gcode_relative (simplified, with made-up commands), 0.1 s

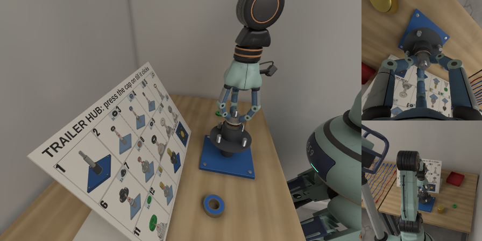R 349 52 162, 1 0 -100, -6 100 0, 23, tips 0 -18 146, 20 13 146, -16 6 145. Base. Camera 412 484 418, 17 -81 -56, -98 -21 1

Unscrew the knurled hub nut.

G91 G1 X0.0 Y0.0 Z0.0 A-0.1 B0.1 C11.3 S8.9
